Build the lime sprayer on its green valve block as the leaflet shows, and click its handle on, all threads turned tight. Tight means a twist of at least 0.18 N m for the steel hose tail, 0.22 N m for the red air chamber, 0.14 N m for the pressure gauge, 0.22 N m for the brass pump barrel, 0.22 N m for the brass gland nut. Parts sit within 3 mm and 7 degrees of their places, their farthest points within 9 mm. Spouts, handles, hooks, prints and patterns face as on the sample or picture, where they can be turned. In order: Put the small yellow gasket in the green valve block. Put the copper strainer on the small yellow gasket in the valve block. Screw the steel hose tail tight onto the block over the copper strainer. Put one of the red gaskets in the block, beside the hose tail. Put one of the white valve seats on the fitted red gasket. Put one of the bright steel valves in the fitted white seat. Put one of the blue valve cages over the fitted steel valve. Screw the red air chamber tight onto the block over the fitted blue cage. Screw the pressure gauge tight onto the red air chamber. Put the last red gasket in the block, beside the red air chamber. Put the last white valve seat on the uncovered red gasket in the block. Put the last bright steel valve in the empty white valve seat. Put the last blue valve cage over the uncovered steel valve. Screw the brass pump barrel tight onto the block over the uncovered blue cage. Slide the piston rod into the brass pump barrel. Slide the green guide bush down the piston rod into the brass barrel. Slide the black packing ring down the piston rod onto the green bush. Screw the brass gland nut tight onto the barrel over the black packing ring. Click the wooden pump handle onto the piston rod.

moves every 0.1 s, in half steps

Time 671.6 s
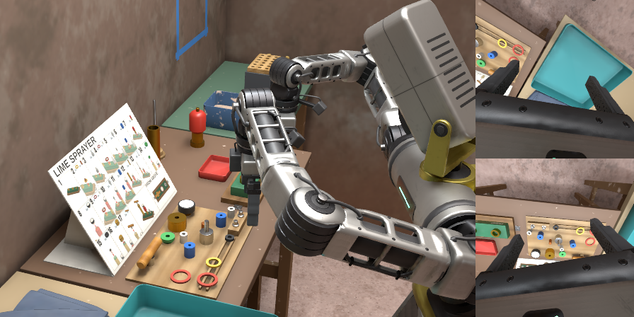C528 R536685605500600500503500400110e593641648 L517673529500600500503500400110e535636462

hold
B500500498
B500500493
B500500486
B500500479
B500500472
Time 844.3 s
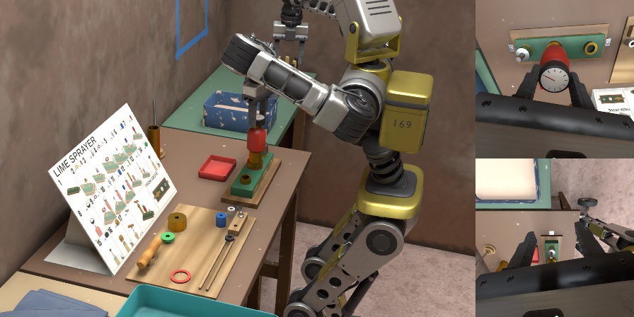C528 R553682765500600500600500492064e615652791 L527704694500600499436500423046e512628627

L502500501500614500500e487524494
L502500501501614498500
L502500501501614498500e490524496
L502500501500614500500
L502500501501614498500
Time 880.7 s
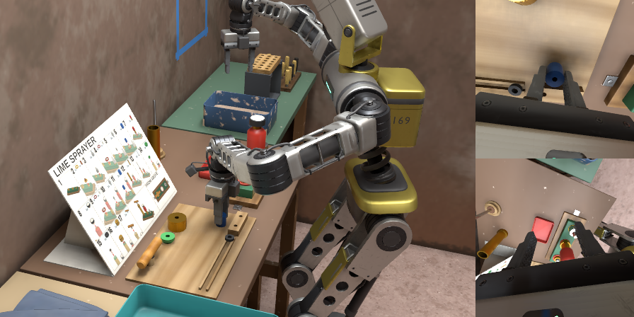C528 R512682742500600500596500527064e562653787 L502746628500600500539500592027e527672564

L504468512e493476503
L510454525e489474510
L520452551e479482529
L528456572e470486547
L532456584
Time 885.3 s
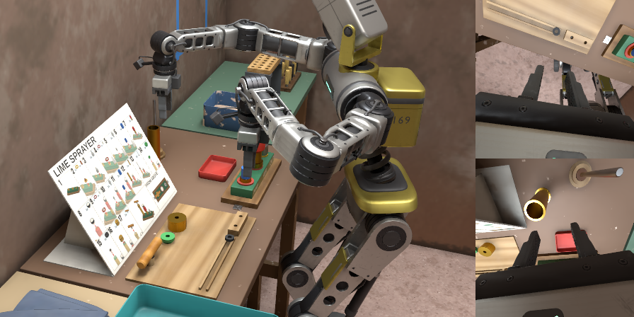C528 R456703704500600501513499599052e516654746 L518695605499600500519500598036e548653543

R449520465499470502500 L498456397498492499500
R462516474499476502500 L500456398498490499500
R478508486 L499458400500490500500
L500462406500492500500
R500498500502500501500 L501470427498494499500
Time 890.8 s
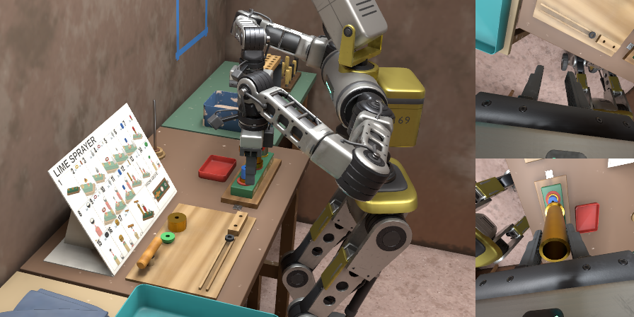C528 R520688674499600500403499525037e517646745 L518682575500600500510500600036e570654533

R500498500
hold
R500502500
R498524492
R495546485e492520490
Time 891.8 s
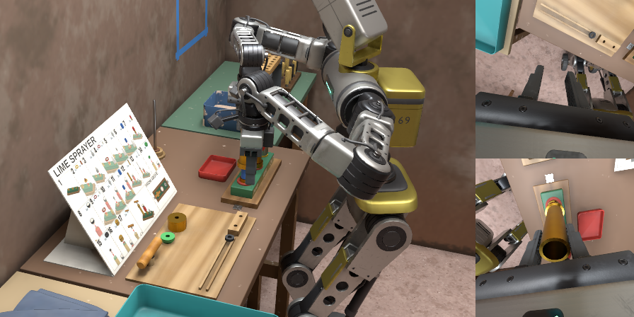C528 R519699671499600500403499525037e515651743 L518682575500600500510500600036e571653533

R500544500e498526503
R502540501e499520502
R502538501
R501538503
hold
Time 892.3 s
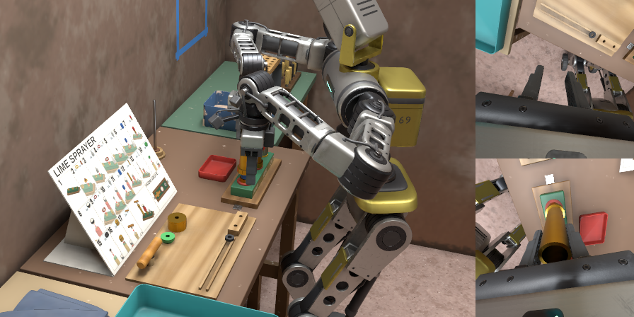C528 R518705671499600499403499525037e515654744 L518682575500600500510500600036e571653533

hold
hold
R501508503
R501492503
R502472501
R500454500 L500498500
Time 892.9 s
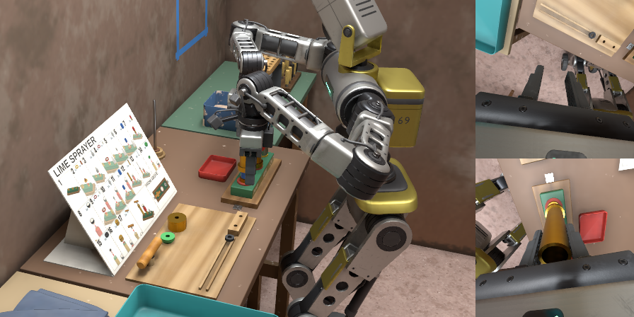C528 R519704671500600500403500525037e515653743 L518682575500600500510500600036e571654533

R500446500500500500500
R500450500
R500454500
R500458500
R503462511
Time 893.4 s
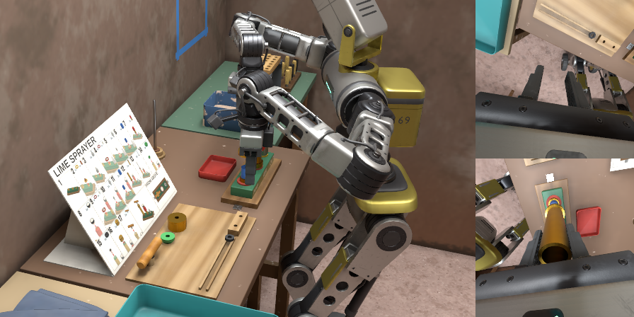C528 R519691672500600500403500525037e516647743 L518682575500600500510500600036e571653533

R506468520
R505480518
hold
hold
hold
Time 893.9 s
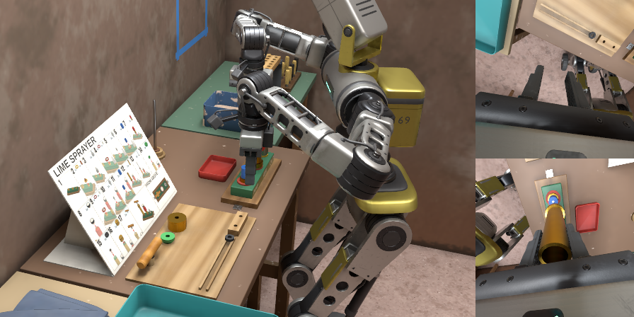C528 R519688674500600500403500525037e517646745 L518682575500600500510500600036e571653533

hold
hold
hold
R499498497
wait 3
R499516494
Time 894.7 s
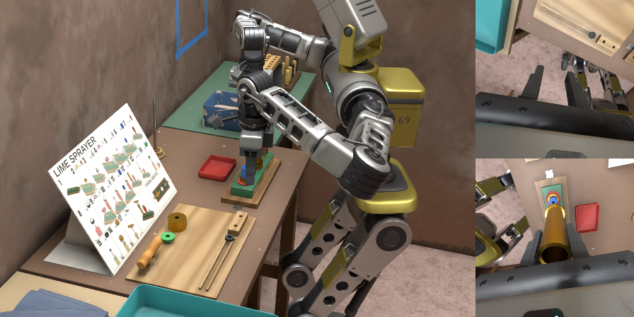C528 R519688674500600500403500525037e517646745 L518682575500600500510500600036e571653533

R497536489
R499544487
R499536487
R498526492
R499516494
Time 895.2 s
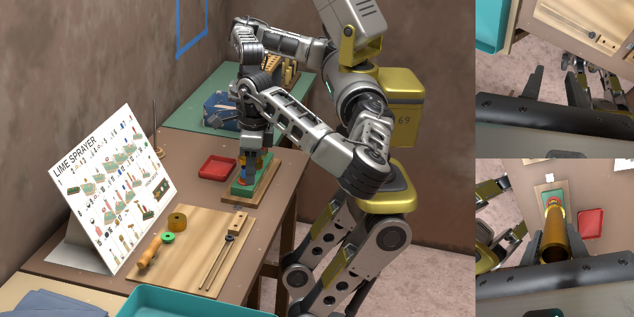C528 R518698671500600500403500525037e515651743 L518682575500600500510500600036e571653533

R499516497
R501522498
R501536498
R501546498
R501540498
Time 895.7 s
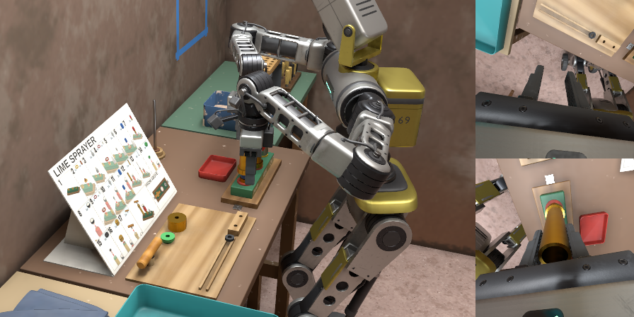C528 R518707671500600500403500525037e515656743 L518682575500600500510500600036e571653533

R501528498
R501512498
hold
hold
hold
R500492500
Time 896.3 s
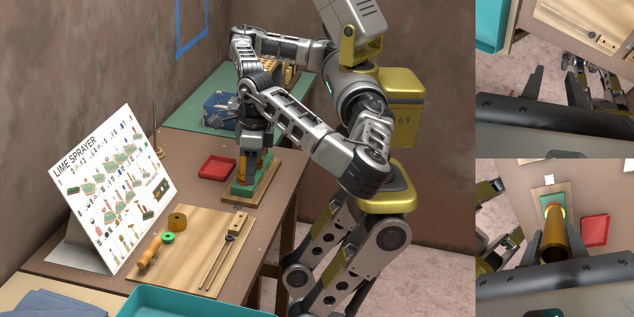C528 R518709670499600500403499525037e515657742 L518682575500600500510500600036e571653533

R500476500
R500458500
R500450500e502470501
R500448500e503466499
R500450500e503470499
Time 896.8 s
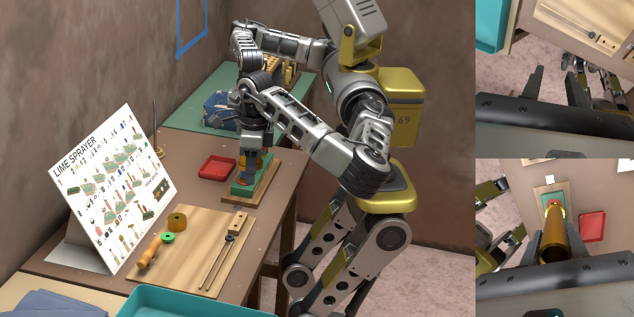C528 R518700671500600500403500525037e515652742 L518682575500600500510500600036e571653533

R501454498e502478501
R501456503e503478502
R503462514e508482514
R506468525e511486524
R505482518e508490517
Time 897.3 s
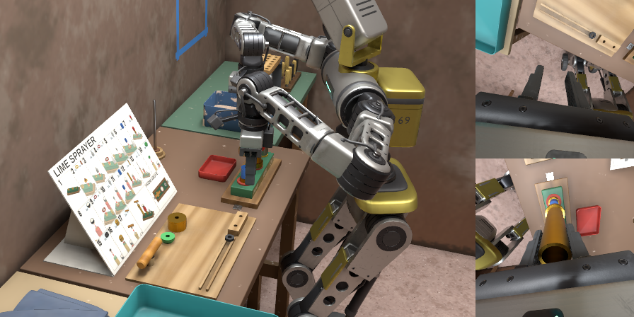C528 R519691673500600500403500525037e516647744 L518682575500600500510500600036e571653533

R501492506
hold
R500496500
R500500500
R497526489
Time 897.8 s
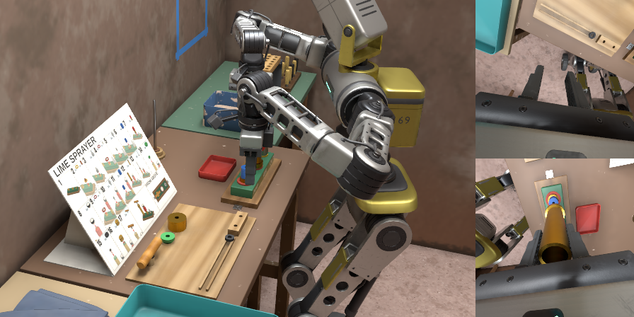C528 R519690674500600500403500525037e517646745 L518682575500600500510500600036e571653533

R496550481
R497542482
R498522492
R499516497
R500522500
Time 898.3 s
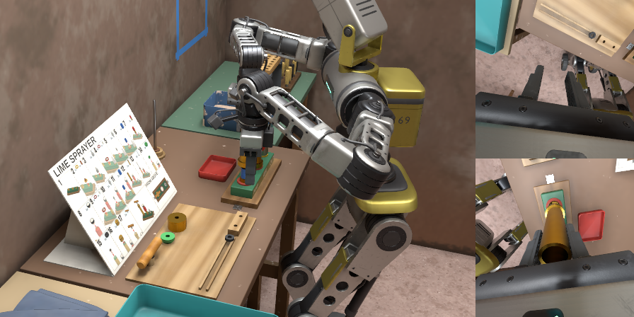C528 R518700671500600500403500525037e515652742 L518682575500600500510500600036e571653533

R501536498
R502546497
R501540498
R501528498
R500512500
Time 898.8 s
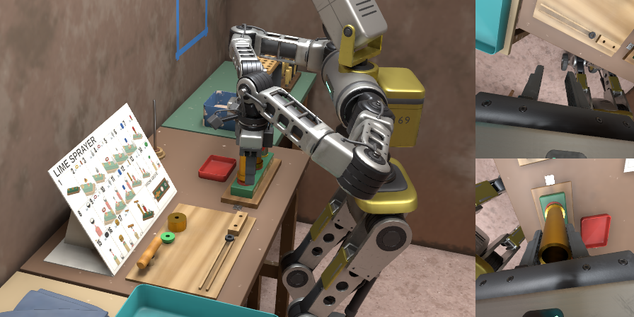C528 R518709670500600500403500525037e515657742 L518682575500600500510500600036e571653533

hold
hold
R500500500500500500510
R500500500500500500508
hold
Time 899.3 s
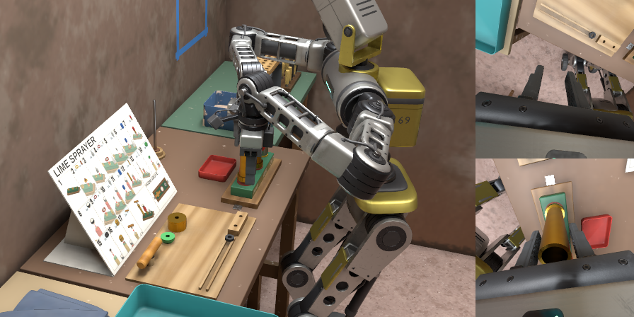C528 R519711670500600500403500525045e515658743 L518682575500600500510500600036e571653533

hold
R500500500
R499492502
R500486504500500500481
R501488503
hold
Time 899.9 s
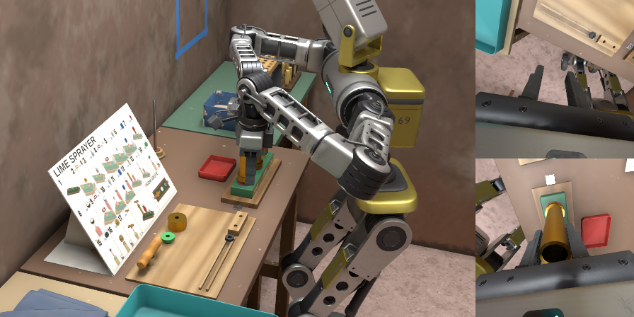C528 R519710670500600500403500525037e515657743 L518682574500600500510500600036e571653533

hold
hold
hold
hold
R500496500500542500500
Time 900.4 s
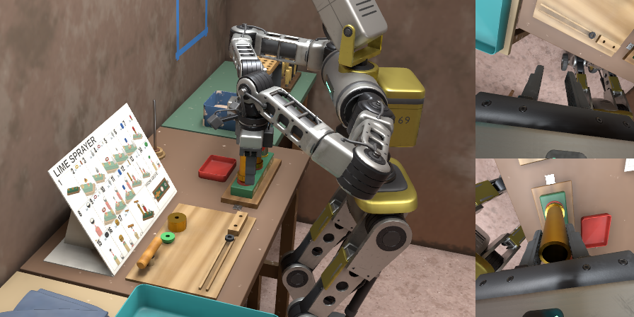C528 R519709671500600499404500528037e515657743 L518682575500600500510500600036e571653533

R500496500500582500500
R500496500500598500500
R502496501500598500500e501486498
R502496501500600500500
R500496500500600500500
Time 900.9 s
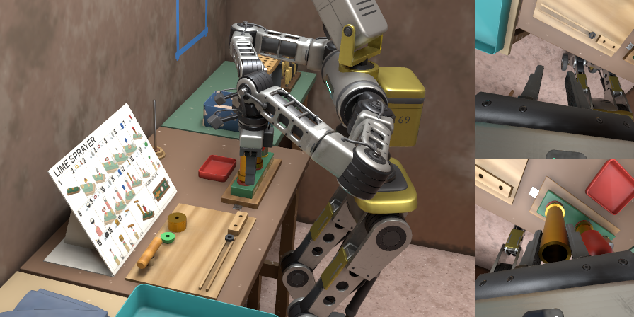C528 R519709671500600499462500592037e515655743 L518682575500600500510500600036e571653533

R500498500501600498500
R500498500501600498500
R500498500500600500500
R500496500500600500500
R500496500500600500500e501486498
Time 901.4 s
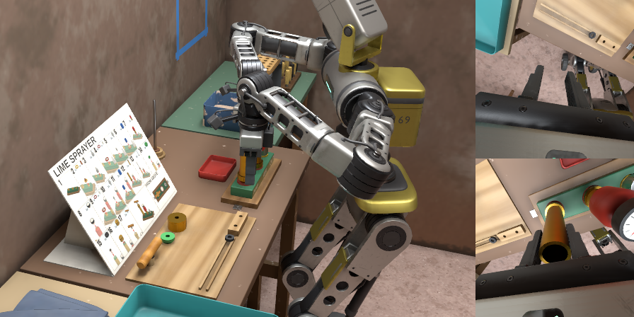C528 R519709671500600500550500587037e515655743 L518682575500600500510500600036e571653533

R500496500500600500500
R500496500500600500500
R500498500500594500500
R500498500500560500500
hold
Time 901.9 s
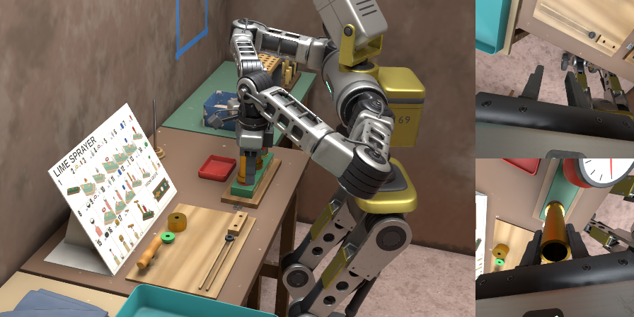C528 R519709671500600500595500533037e515653743 L518682575500600500510500600036e571653533

hold
hold
R500498500500500500510
R500498500500500500508
hold
